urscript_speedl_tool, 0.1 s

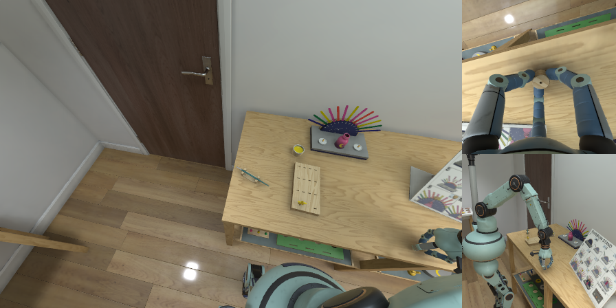R 690 732 77, 0 100 0, -56 0 83, 19, tips 0 -16 146, 18 11 146, -15 8 146. Base. Head 12 57. Camera 756, 0 84 54, 100 0 0

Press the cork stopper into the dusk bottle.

speedl(in_tool([0.000, 0.000, 0.000, 0.00, 0.00, 0.00]), a=5)
rq_move(246)
set_thumb([0.000, 0.000, 0.000])
set_index([0.000, 0.000, 0.000])
set_middle([0.000, 0.000, 0.000])
set_base([0.000, 0.000, 0.00])
set_head([0.00, 0.00])
